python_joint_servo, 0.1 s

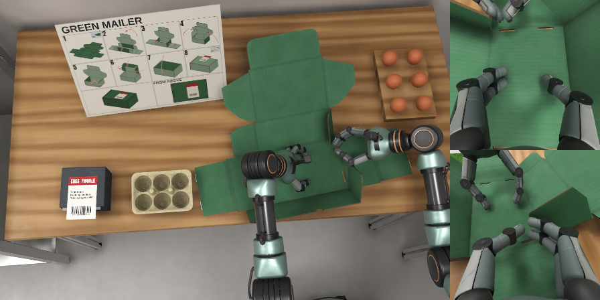R joints 36 7 69 59 -88 16, 647 -111 48, 23 79 -57, 97 -24 6, 3, tips 0 -8 140, 12 12 144, -12 11 144. L joints 40 -12 66 28 -97 8, 615 -7 23, 5 -61 -79, -99 5 -10, 56, tips 0 37 145, 12 -36 147, -12 -36 147. Torso joints 620. Base. Camera 330 278 1322, 28 -6 -96, -20 -98 0
right.servo_j([0.627, 0.124, 1.202, 1.025, -1.532, 0.275])
right.gripper.move(0.003)
right.move_thumb(0.000, -0.008, 0.140)
right.move_index(0.012, 0.012, 0.144)
right.move_middle(-0.012, 0.011, 0.144)
left.servo_j([0.698, -0.215, 1.146, 0.482, -1.691, 0.147])
left.gripper.move(0.056)
left.move_thumb(0.000, 0.037, 0.145)
left.move_index(0.012, -0.036, 0.147)
left.move_middle(-0.012, -0.036, 0.147)
torso.move(0.620)
base.move(0.000, 0.000, 0.000)

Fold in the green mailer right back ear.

right.servo_j([0.648, 0.076, 1.149, 0.982, -1.503, 0.259])
right.gripper.move(0.029)
right.move_thumb(0.000, -0.023, 0.146)
right.move_index(0.012, 0.026, 0.148)
right.move_middle(-0.012, 0.021, 0.147)
left.servo_j([0.676, -0.221, 1.144, 0.464, -1.659, 0.128])
left.gripper.move(0.058)
left.move_thumb(0.000, 0.039, 0.147)
torso.move(0.619)
